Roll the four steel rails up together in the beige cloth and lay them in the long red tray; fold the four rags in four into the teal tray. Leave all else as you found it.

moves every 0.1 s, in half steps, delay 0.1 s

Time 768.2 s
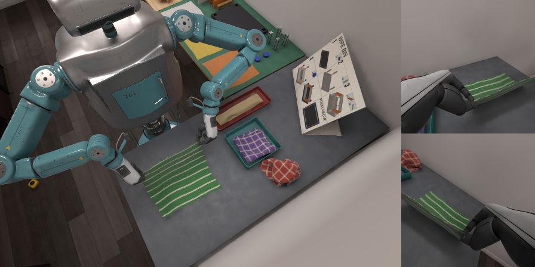C564 R431711311511597522553513416000t515540623i517554624m507545563e342657301 L489711347449584481447487584000t515461624i517448625m506455563e545665436

hold
hold
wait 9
R503510495502500501500 L505508489503500502500
R507518488505500503500 L511516479505500503500
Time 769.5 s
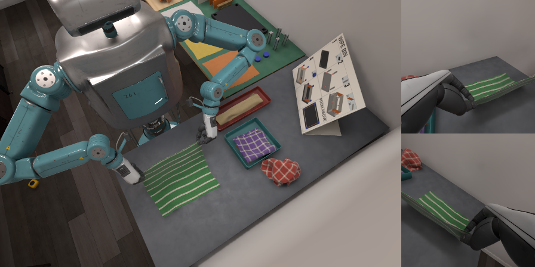C564 R431711311510597522553514416000t515540623i517554624m507545563e343657300 L489711347449584482447486584000t516461624i517448625m506455563e545665435

R508522484506500501500 L514520473505500503500
R509522482506500501500 L514520473505500503500
R510524485505500503500 L514520473505500503500
R510524485505500503500 L514522473
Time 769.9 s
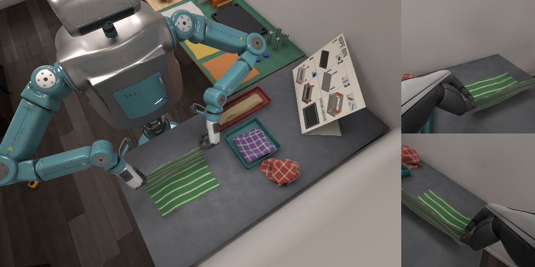C564 R433716308509596527552518417000t515540623i517554624m507545563e344658300 L492715342446583485448481583000t515461624i517448625m506455563e544667431

R511524483505500503500 L514522473503500502500
R512522481503500502500 L513522475506500501500
R512522481503500502500 L514524478505498503500
R513524480505500503500 L514526478505498503500e498500480
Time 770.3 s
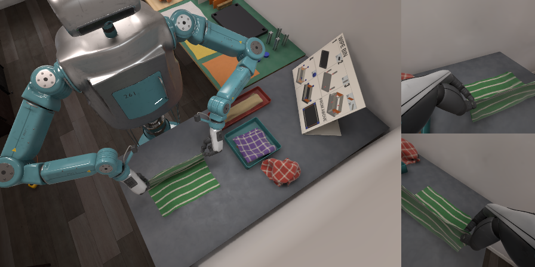C564 R435720305507595529552522417000t515540623i517554624m507545563e347660300 L494719337445583488448478583000t515460624i517448625m506455563e543668427

R513524480505500503500 L515526479505500503500
R513524480505500503500 L515524479503500502500
R513524480503500502500 L513524480503500502500
R513524480503500502500 L514524478505500503500
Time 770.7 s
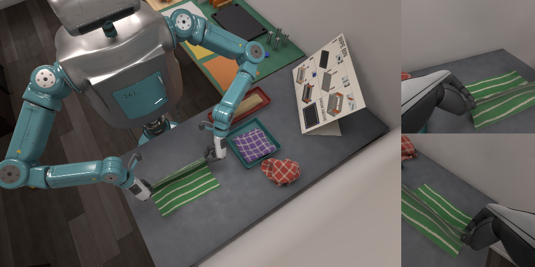C564 R438726300504594533551526418000t515540623i517554624m507545563e350661299 L497725332443582490448474582000t515460624i517447625m506455563e543669423

R513524480503500502500 L514524478505500503500
R514522478503500502500 L513526480503500502500
R513522480503500502500 L513524480503500502500
R513522480503500502500 L514524481503500502500
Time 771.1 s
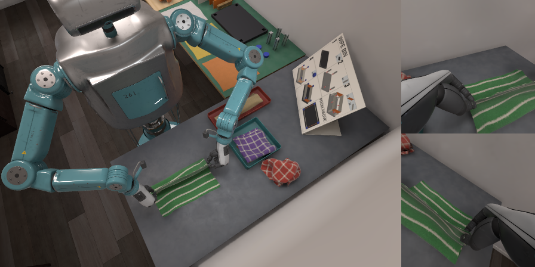C564 R440731296502593536551530419000t515540623i517554624m507545563e354663299 L500730328441581493449470581000t515460624i517447625m506455563e541670419

R513524480503500502500e524502496 L514522481503500502500
R513522480503500502500 L513522480
R513520480503500502500 L513522480503500502500
R512520481503500502500 L513522480
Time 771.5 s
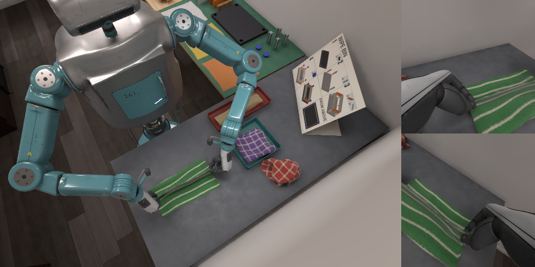C564 R443736292501592539551533420000t515540623i517554624m507545563e359664298 L503735323440580495450467580000t515460624i517447625m506455563e539672414

R512520481 L514520481503498499500
R513518480502500501500 L512518481503498499500
R513516480 L512518481503500502500
R512516481503500502500 L513518480
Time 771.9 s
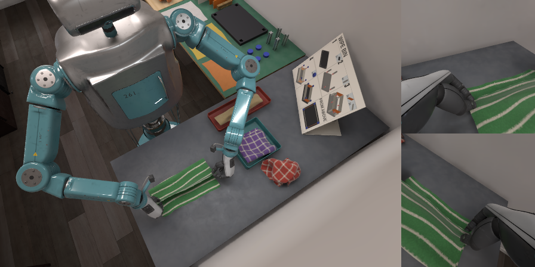C564 R446740287499591541550536421000t515540623i517554624m507545563e365666298 L506740319439579497450464579000t515460624i517447625m506455563e537674408

R512518481 L514518481502500501500
R512516481502502501500 L513518482503500502500
R511516483501502503500 L512518481
R511516483502500504500 L512518481502500501500
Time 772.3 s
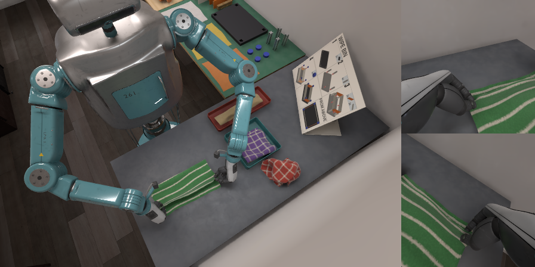C564 R449744283498590543549538422000t515540623i517554624m507545563e370668298 L508744315437578499451461578000t515460624i517447625m506455563e534675403

R511516483 L512516481503500502500
R511514483502500501500 L511514483
R506510490502500501500 L506510490
hold
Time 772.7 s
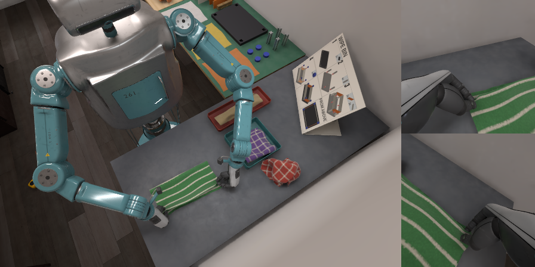C564 R451747280497590544549540422000t515540623i517554624m507545563e374669299 L510747311436577501452459578000t515460624i517447625m506455563e531676399

hold
hold
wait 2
R499502497
hold
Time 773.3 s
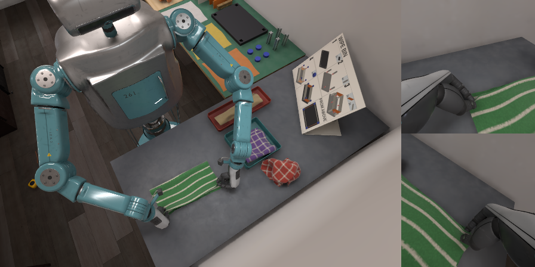C564 R451747280497589545549540423000t515540623i517554624m507545563e375669299 L511747311437577501451460578000t515460624i517447625m506455563e530676399

hold
hold
hold
R501500498495500497500t503520491i503481491m500500501 L501500498497500493500t503477490i503520490m500500501
R502500497488500493500t501510496i501491496m500498503 L500498496491500487500t501488495i501510495m500499503
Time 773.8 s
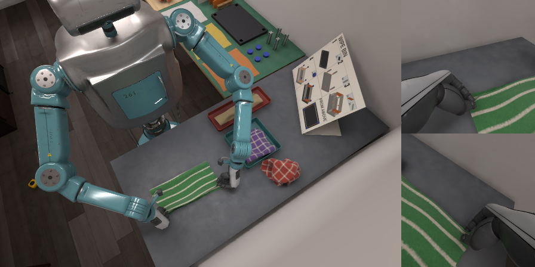C564 R451747279497590544549540422000t515540623i517554624m507545563e375669299 L511748311437578501451460578000t515460624i517447625m506455563e530676399

R500500496485500490500t500498500i499503500m500498508 L500498496490502486500t500502499i499497500m500501506
R502500497485500490500t500494501i498506501m500499509 L499500497491502485500t500504500i499495501m500502509e508494505
R503500495486500492500t500489502i498510502 L500498493489502484500t500510501i498489501
R506500494487500490500t500492501i499507501e488500500 L499496490489502484500t501507501i499493501m500500505
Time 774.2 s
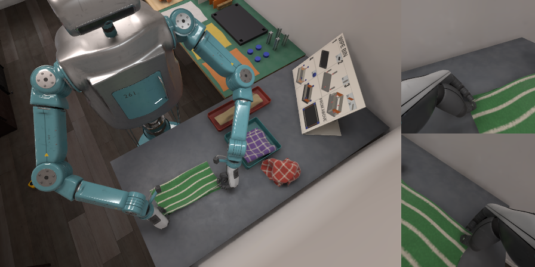C564 R452747278503594534551528419000t515537623i516557625m507543571e371670299 L511748310446584495448471581000t515463624i516444625m507457570e532676400

R508500491486500489500t500493500i499506500m500500502 L499498487489502484500t500508500i499492500m500500502
R509498489483500489500t500499500i500501500 L498498485490502482500t500502500i500498500
R510498487485500490500t500496500i500505500 L497498482491504480500t500505500i500495500m500500501
R510494487486500489500i500503500 L497494482491504480500t500502500i500498500
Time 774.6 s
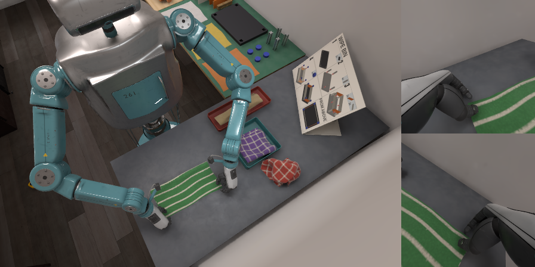C564 R454747275511597522553513416009t515529624i515564625m507543574e369671300 L511747306459590489447486584010t515471624i515436625m507457574e531676400

R506488487487498490500t500496500i500504500 L496488483493506481500t500505500i500495500
R502480489490496489500 L495480485496510481500t500502500i500498500
R499474490492494490500t501497500i500503500 L492472486496514481500t500505500i500495500
R498472492494494491500 L491470487497514482500
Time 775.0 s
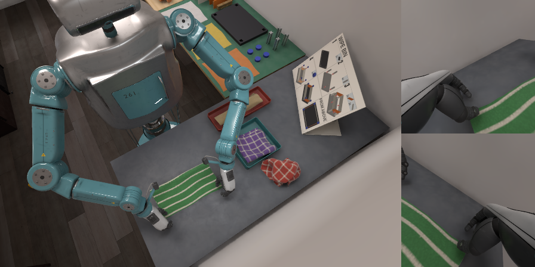C564 R455743272518597515556503417015t515525624i515568625m507543574e365671300 L511743302471595487452498588016t515475624i516432625m507456574e531676398

R499480494497496493500t500499500 L493480493500510488500
R499494497499498497500
hold
hold
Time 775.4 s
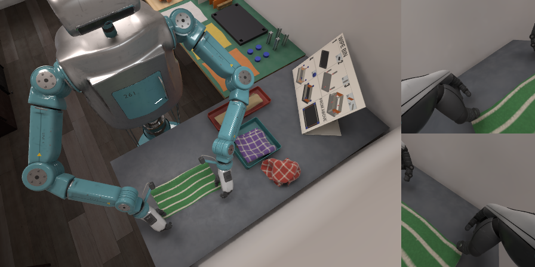C564 R455741272520597514558500418017t515524624i515569625m507543574e363670300 L510741302476596488456500590020t515477624i515429625m507456574e531674397

hold
hold
R497488498501498498500 L493490500501506498500t500504500i499496500
R492476497502496497500 L487480499501514494500t500503500i499497500
R488470497502494497500 L482476498503518492500t500506500i500494500
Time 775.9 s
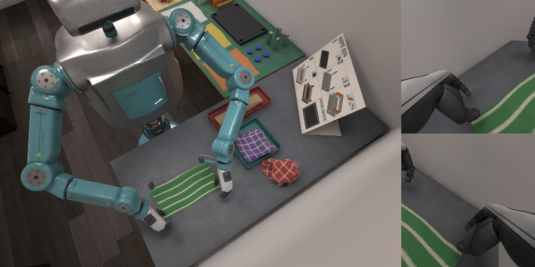C564 R454738271521597515559500419017t515524624i515569625m507543574e362669299 L509739302477597490460500592023t515480624i515426625m507456574e532673397

R485470498502492497500 L481476500504518493500t500502500i500498500
R480470497502490497500e472470492 L478480501501520494500t500507500i500494500
R474466500503490495500e467466493 L477484500501524494500t500502500i500498500
R466464502503488492500 L474488500501528494500t500507500i500493500
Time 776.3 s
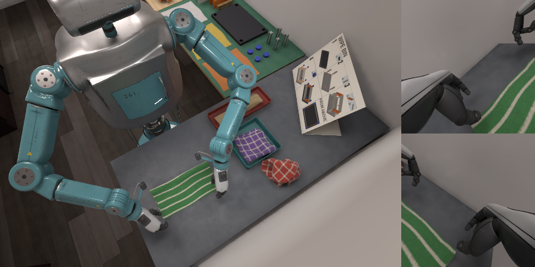C564 R450732271523596518564499423017t515524624i515569625m507543574e356663298 L504734302481598495475500597031t515485624i515421625m507456574e533670395

R460462503504484490500 L471488501500530493500t500502500i500499500
R457460504504482490500 L468492501500530493500t500507500i500494500
R456460506504482490500 L470492503501530494500t500502500i500499500e501478484
R456460506505484489500 L471492501501530494500t500507500i500493500
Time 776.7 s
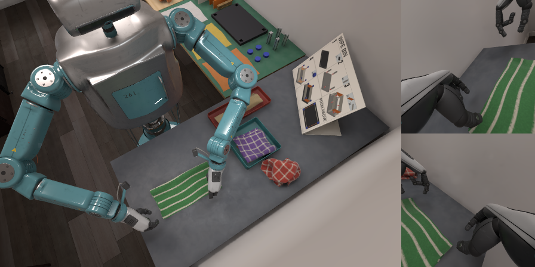C564 R441723272527594523573495432017t515524624i515569625m507543574e345655299 L498732302485599499497501600039t514490624i515417625m507456574e533666392

R457460504505484489500 L471492501500530493500t500502500i500498500
R457462504504482490500 L470492503500530493500t500507500i500493500
R459464505504484490500 L473492502501528494500t501508500i500492500
R474478505503490495500 L483496501500518496500
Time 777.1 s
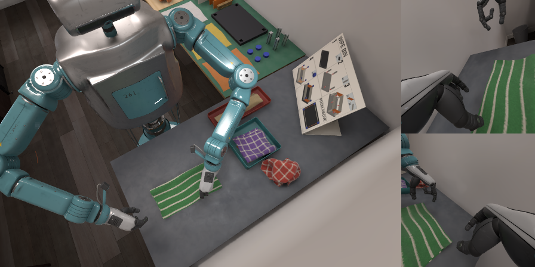C564 R432715273531591528580491440017t515524624i515569625m507543574e336650302 L492731303491600502519500598048t515496624i515410626m507456574e532663389

R492492502
L500500500t500502500
hold
hold
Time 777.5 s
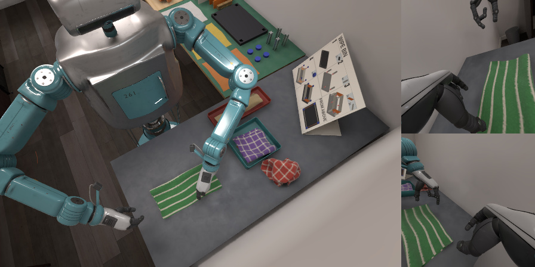C564 R431714274531590530581491442017t515524624i515569625m507543574e335650303 L491730303492600501522500598055t515501624i515406626m507456574e532663388

Lt500501500i501498500m499500504
R500500500 Lt500505500i503494500m499499520
Lt500509499i505491499m498478541
Lt500510499i505491499m498445545
Lm499446530
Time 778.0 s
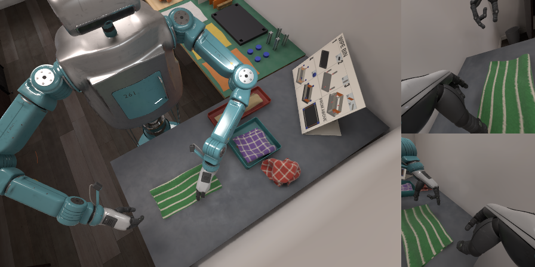C564 R431714274531590530581491442017t515524624i515569625m507543574e335650303 L491731303492600501522500598077t515509624i519397625m504438615e532663388

Lm500459510
Li501499500m500481500
hold
Lm500496500
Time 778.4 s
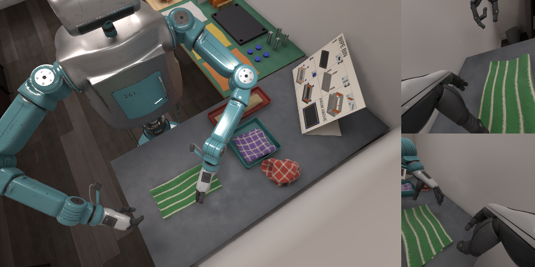C564 R431714274531590530581491442017t515524624i515569625m507543574e335650303 L491731303492600501522500598096t515512623i521394624m504395625e532663388

L497500501500502500500t500499500i500501500m500499500
L488504500500514500500m500501500
L478508501499526497500t500498501i500502501m500502500
L474510500498530496500i500499500m500502500
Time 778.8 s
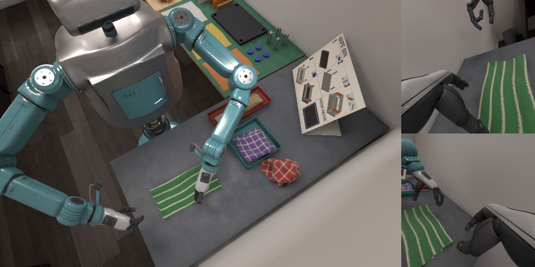C564 R431714274531590530581491442017t515524624i515569625m507543574e335650303 L489731303493600502531500595096t515511623i521399626m504395625e531663387

L474510500497530498500t500498501i500499500m500503500
L474510500498530499500
L473510502498532499500t500497501i500501500m500502500
L473510502497532498500t500496501
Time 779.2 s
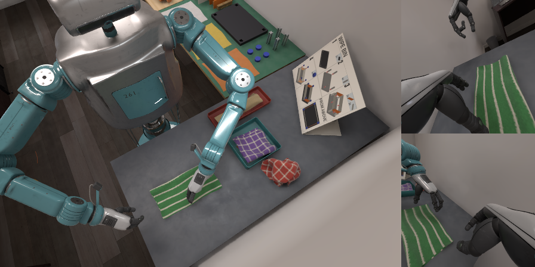C564 R431714274531590530581491442017t515524624i515569625m507543574e335650303 L483734303495600502552501585096t515509624i521398625m504398625e528664384

L474508500497530498500t500491502i500503501m500502500
L474508500498530496500t500499500i500501500m500501500
L473510502499532497500t500494501i500506501m500503500e479506480
L473512502499532497500t500503499i500500499
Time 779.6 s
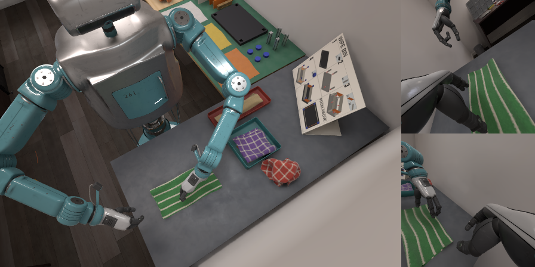C564 R431714274531590530581491442017t515524624i515569625m507543574e335650303 L478736303497600501570501571088t515504625i521403627m504399625e524666381

L474510500497530498500t500499499i500498499m500504500
L476514501497528498500t500501499i500495498
L479522499498524499500i500496498
L484540499499518497500i500496498
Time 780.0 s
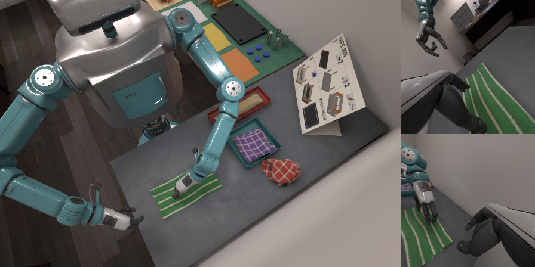C564 R431714274531590529581491442017t515524624i515569625m507543574e335650303 L473739303498600500583502555084t515503625i521405627m504403625e519669378

L490550501499512497500i500496498
L496536502t500497500i500493498m500501500
Lt500491501i500497499m500503500
Lt500501500i501496498m500500501
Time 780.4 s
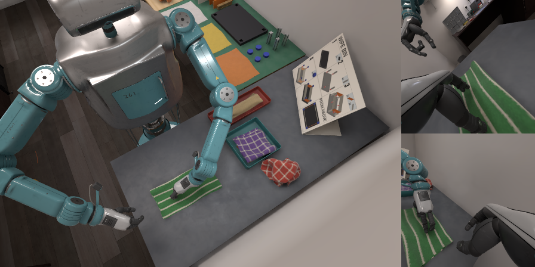C564 R431714274531590530581491442017t515524624i515569625m507543574e335650303 L471746304499600500586501550081t515500625i521404627m504404625e514673377

Lm500499500
Lt500505499
hold
L501504498
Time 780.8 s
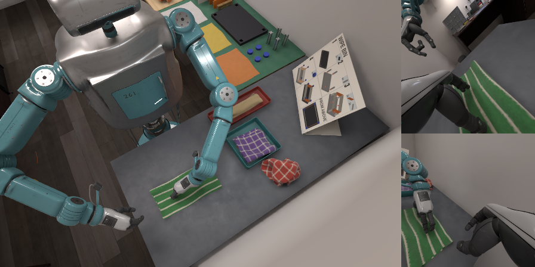C564 R431714274531590530581491442017t515524624i515569625m507543574e335650303 L471746304499600500586501551084t515503624i521405627m504403625e514673377

L501510498
L498514499t500495501i500494499m500502500
L498516499t500500501i500493498m500501500
L501516498t500501500i500497498m500499500
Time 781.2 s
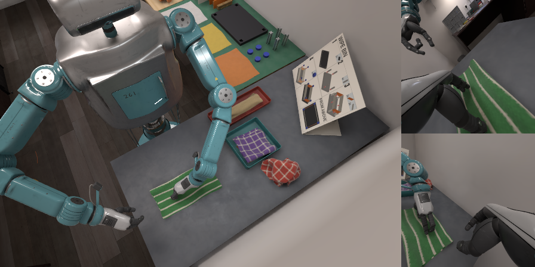C564 R431714274531590530581491442017t515524624i515569625m507543574e335650303 L471749303499600500586501550083t515501625i521401626m504404625e512674376

L500516500i500502499m500499500
L500512500i500501500m500501500
Lt500495501i500502501m500504500
Lt500491501i500503501m500505500
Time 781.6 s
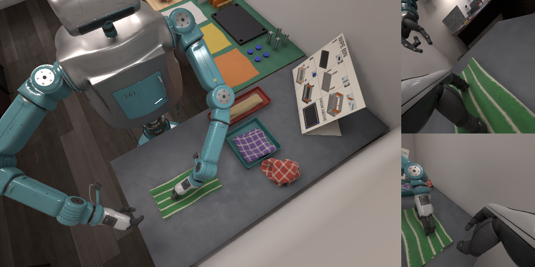C564 R431714274531590529581491442017t515524624i515569625m507543574e335650303 L471750303499600499586501551086t515504624i521402626m504404625e511675376

Lt500493501m500504501
Li500502500
Lt500497500m500501500
hold
Lt500493500i500503500m500503500
Lt501488501i500507501m500505500
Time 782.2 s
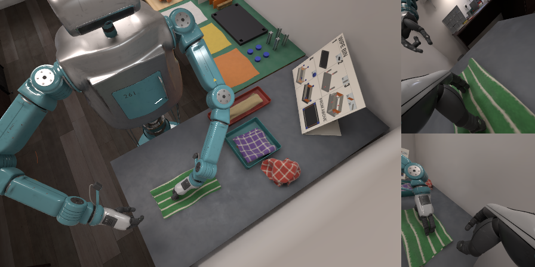C564 R431714274531590530581491442017t515524624i515569625m507543574e335650303 L471750303499600499586501551078t515499625i521405626m504408625e511675376

Lt501480500i500512501m500508500
Lt501478499i499513500m500509499
Lt501480498i499512499m500507499
Li500510499m500508500
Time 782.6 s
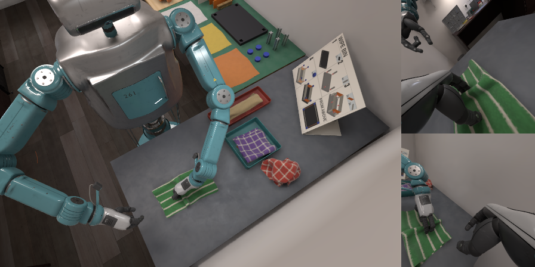C564 R431714274531590530581491442017t515524624i515569625m507543574e335650303 L471750303499600499586501551047t515478624i520416626m504417624e511675376

Lt501495498i500509498m500509500
Lt500499499m500509500
Lt500501500i500505499m500507500
Lt500503501
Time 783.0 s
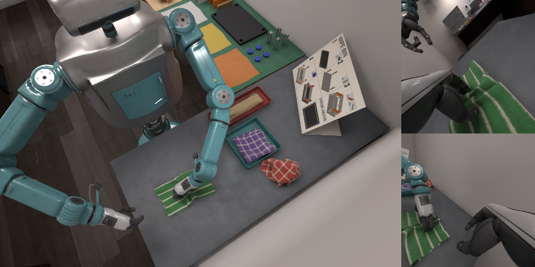C564 R431714274531590530581491442017t515524624i515569625m507543574e335650303 L471750303499600499586501551033t516473623i521424624m504427624e511675376

Lt500504501i500500501m500500501
Lt500510502i501496501m500494501
Lt499515502i501492501m500488501
Lt500516501i500491501m500487501
Lt500515500i500492500m500489500
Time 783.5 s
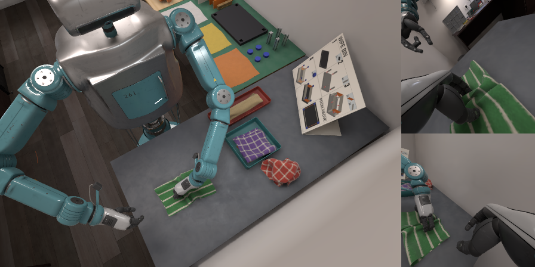C564 R431714274531590529581491442017t515524624i515569625m507543574e335650303 L471750303499600499586501551047t515482625i521419626m504421625e511675376

Lt500513499i500494499m500492499
Lt500510499m500494500
hold
Lt501497500i500502500m500500501
